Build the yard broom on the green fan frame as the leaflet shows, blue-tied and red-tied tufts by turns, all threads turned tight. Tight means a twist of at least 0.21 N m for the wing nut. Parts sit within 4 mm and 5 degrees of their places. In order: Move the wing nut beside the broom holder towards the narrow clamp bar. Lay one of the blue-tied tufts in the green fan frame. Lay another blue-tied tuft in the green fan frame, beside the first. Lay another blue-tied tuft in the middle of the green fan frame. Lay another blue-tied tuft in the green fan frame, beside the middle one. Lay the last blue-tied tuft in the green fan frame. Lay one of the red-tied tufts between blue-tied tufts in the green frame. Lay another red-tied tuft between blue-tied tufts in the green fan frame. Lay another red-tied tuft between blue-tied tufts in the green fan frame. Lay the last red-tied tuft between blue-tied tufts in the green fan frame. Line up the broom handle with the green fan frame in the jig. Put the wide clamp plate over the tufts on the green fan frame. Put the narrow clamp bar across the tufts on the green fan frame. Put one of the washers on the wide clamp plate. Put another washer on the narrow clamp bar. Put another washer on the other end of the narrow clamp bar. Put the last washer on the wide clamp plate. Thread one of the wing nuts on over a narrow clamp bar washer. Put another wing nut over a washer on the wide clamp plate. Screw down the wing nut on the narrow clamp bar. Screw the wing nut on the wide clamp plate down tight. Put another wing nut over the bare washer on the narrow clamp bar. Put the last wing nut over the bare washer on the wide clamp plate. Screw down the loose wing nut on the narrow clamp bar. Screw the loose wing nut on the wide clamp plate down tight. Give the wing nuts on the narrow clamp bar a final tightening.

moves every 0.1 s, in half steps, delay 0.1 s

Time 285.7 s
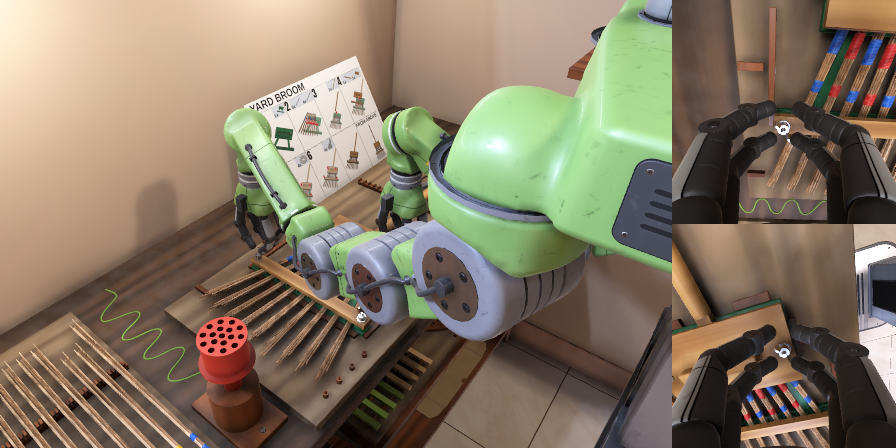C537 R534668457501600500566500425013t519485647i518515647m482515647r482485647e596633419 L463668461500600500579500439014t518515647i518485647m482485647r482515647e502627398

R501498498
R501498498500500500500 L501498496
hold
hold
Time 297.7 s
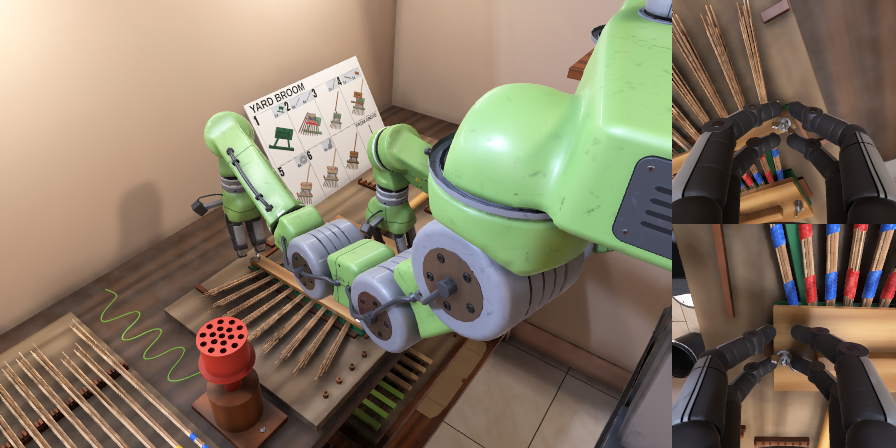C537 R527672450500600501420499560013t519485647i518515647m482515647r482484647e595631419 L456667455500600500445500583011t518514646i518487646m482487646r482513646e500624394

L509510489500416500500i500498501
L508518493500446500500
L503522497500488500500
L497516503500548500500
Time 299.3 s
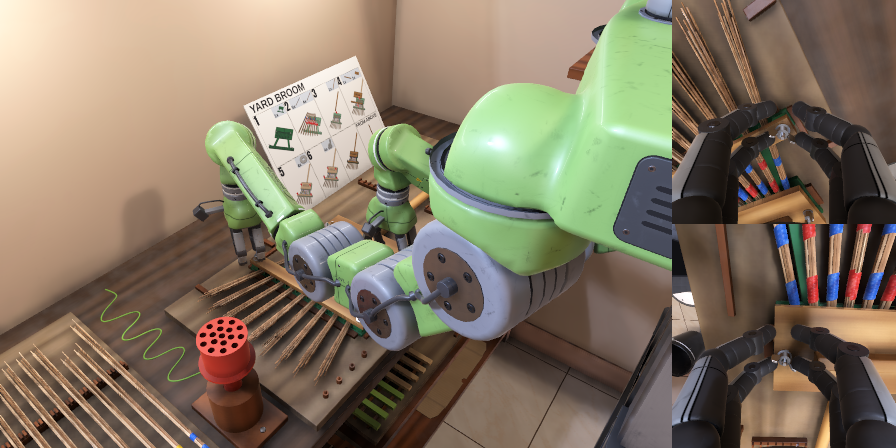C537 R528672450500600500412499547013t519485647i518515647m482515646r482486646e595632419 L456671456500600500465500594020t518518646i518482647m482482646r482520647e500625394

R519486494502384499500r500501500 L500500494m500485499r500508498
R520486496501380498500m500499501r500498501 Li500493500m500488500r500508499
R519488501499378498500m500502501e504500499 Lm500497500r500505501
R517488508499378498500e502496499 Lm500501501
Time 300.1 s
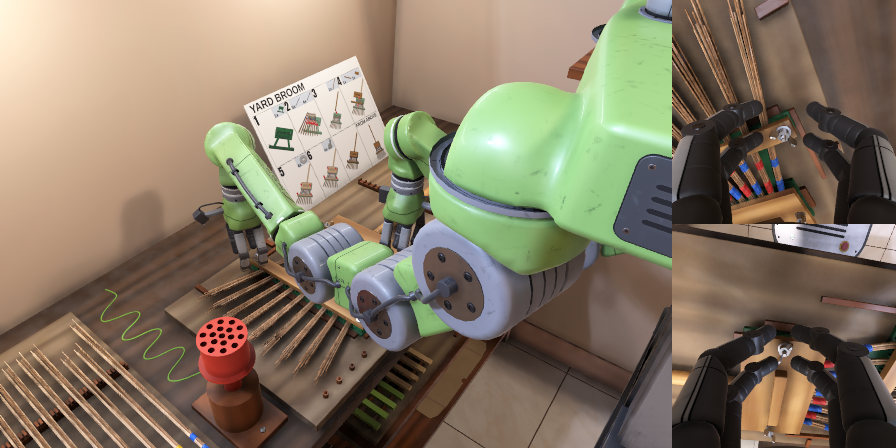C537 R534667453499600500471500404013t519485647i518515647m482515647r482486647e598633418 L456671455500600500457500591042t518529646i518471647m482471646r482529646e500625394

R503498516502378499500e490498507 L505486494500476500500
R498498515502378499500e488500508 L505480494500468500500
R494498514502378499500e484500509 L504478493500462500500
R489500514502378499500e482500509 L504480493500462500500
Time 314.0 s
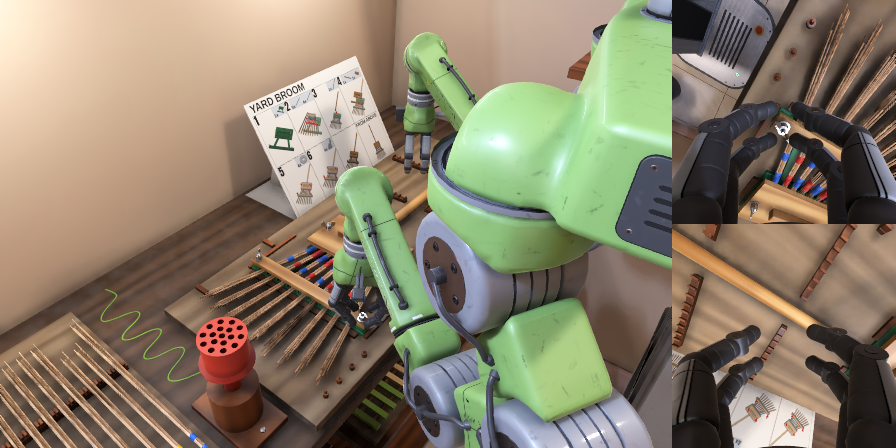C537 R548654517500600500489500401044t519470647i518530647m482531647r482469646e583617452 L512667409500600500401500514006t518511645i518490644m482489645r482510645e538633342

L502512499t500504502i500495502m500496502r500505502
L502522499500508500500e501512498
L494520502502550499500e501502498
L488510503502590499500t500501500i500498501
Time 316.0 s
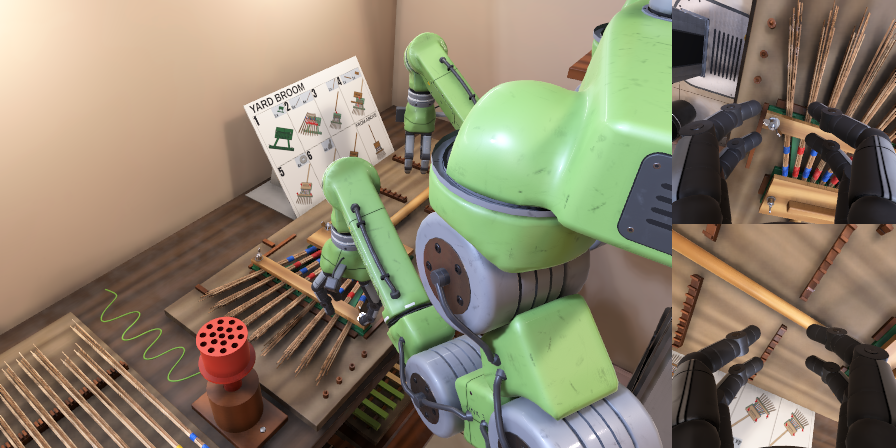C537 R548654517500600500489500401044t519470647i518530647m482531647r482469646e583617452 L502663410500600500408500539045t518531647i518470647m482469646r482531646e535628346

L385486500500510500500
L379486498501512502500
L378486496501514504500e438492545
L379486492501516504500e435492542
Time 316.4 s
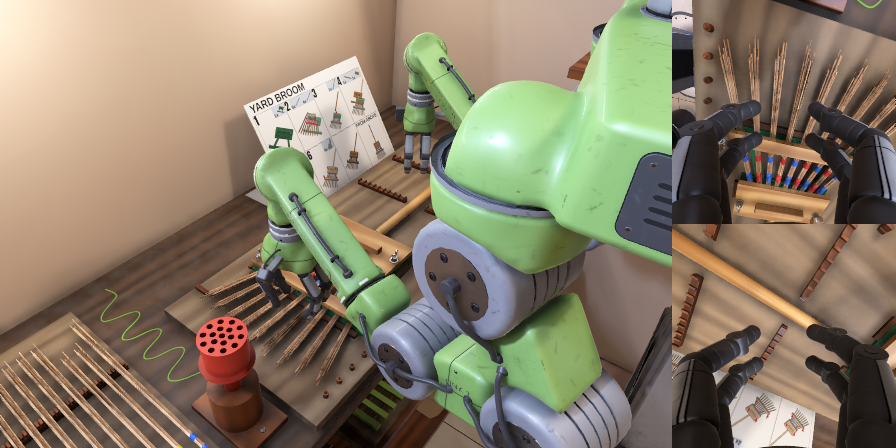C537 R548654517500600501489501401044t519470647i518530647m482531647r482469646e583617452 L477660411501600500411501547045t518531647i518470647m482469646r482531646e524623356

L381486485501516502500e429486535
L381484478501518502500e427478528
L383484472501518504500e427478521
Re499502502 L385482463501518504500e431470512
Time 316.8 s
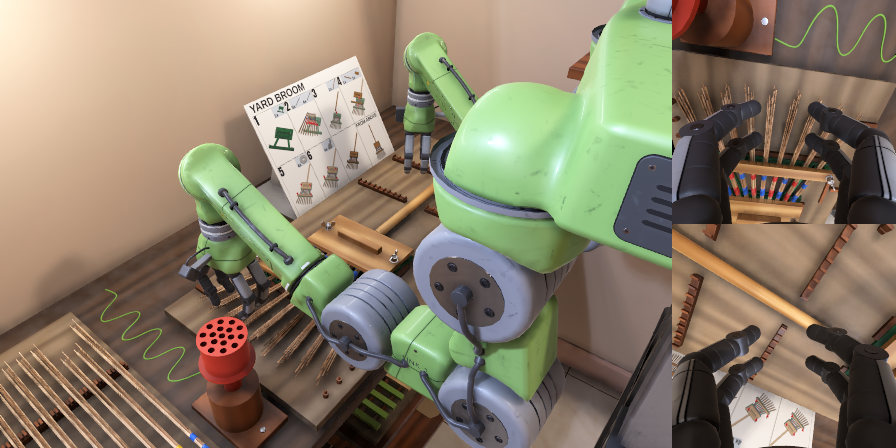C537 R548654517500600501489501401044t519470647i518530647m482531647r482469646e583617452 L455657408502600500417501556045t518531647i518470647m482469646r482531646e513620362

L390484457501518504500
L404484455501518504500
L419486457501514504500
L440488465501510504500
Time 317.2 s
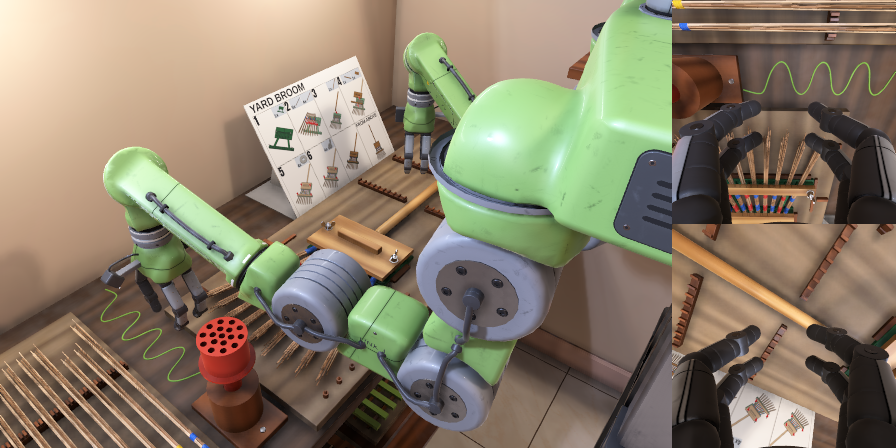C537 R548654517500600501489501401044t519470647i518530647m482531647r482469646e583617452 L431654399501600500426501567045t518531647i518470647m482469646r482531646e495612364

L462492476501506502500
L482496487
hold
hold
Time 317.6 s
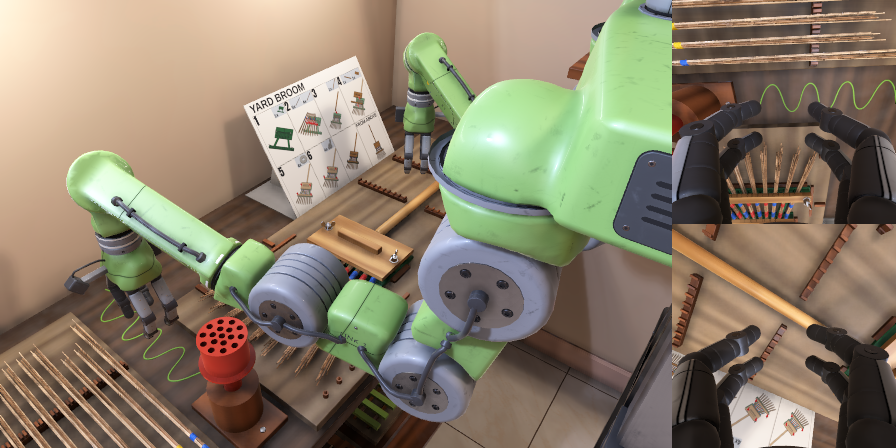C537 R548654517500600500489500401044t519470647i518530647m482531647r482469646e583617452 L425653396501600500427500569045t518531647i518470647m482469646r482531646e492610363

hold
hold
hold
L500500500
hold
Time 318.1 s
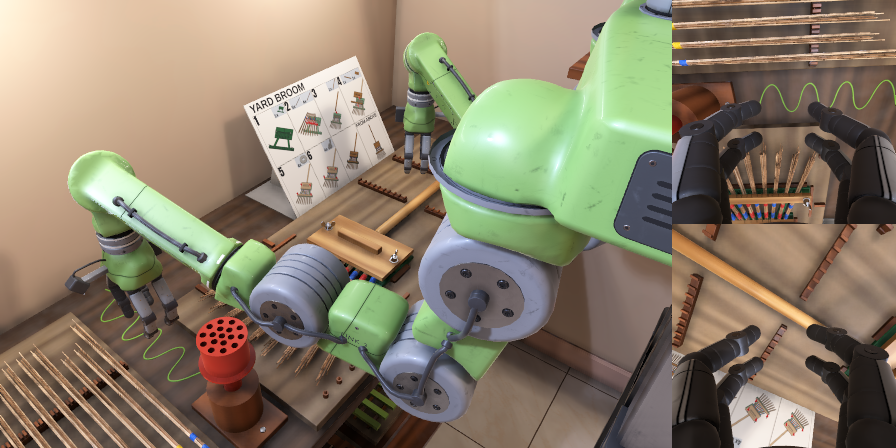C537 R548654517500600500489500401044t519470647i518530647m482531647r482469646e583617452 L425653397500600500427500569045t518531647i518470647m482469646r482531646e492611363

hold
hold
hold
hold
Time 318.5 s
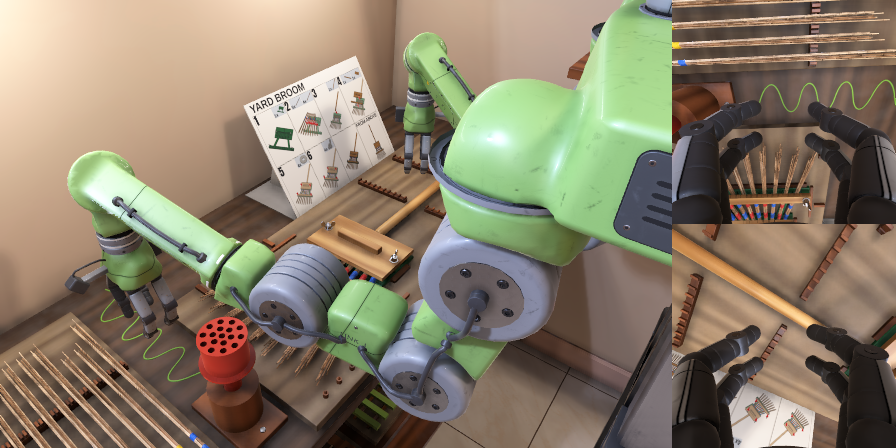C537 R548654517500600500489500401044t519470647i518530647m482531647r482469646e583617452 L425653397500600500427500569045t518531647i518470647m482469646r482531646e492611363

hold
hold
hold
hold
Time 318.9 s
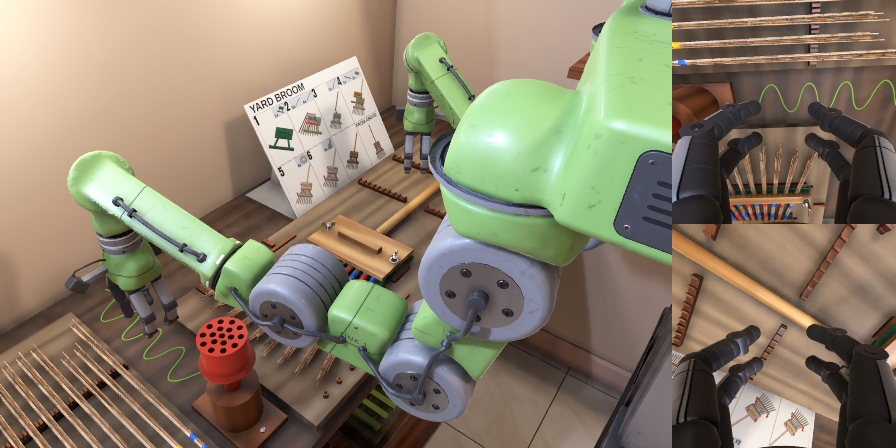C537 R548654517500600500489500401044t519470647i518530647m482531647r482469646e583617452 L425653397500600500427500569045t518531647i518470647m482469646r482531646e492611363

done
